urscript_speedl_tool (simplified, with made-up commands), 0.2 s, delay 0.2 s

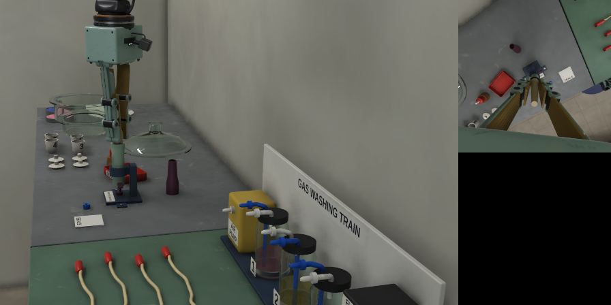R -252 355 1390, 0 100 0, -36 0 -93, 24. Camera 526, 1 28 96, 100 -2 0

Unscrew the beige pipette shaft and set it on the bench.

speedl(in_tool([0.000, 0.000, 0.000, 0.00, 0.00, -1.43]), a=5)
rq_move(255)
